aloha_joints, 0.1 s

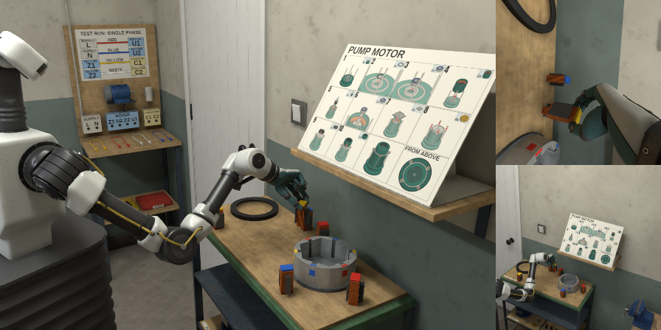R joints 39 26 92 3 -77 -35, 613 -484 153, 17 -66 -73, 96 27 -1, 26, tips 16 26 124, 23 67 125, 6 67 125, -10 43 56, -22 42 51. Torso joints 326. Base. Camera -407 -1091 693, 74 59 -33, 62 -78 -1
[0.680, 0.445, 1.601, 0.055, -1.352, -0.617, 0.27, 0.016, 0.026, 0.124, 0.023, 0.067, 0.125, 0.006, 0.067, 0.125, -0.010, 0.043, 0.056, -0.022, 0.042, 0.051, 0.326, 0.000, 0.000, 0.000]

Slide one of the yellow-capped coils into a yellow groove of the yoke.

[0.608, 0.724, 1.623, 0.412, -1.281, -0.685, 0.12, 0.017, 0.050, 0.116, 0.023, 0.055, 0.122, 0.006, 0.054, 0.120, -0.010, 0.044, 0.056, -0.021, 0.042, 0.051, 0.326, 0.000, 0.000, 0.000]
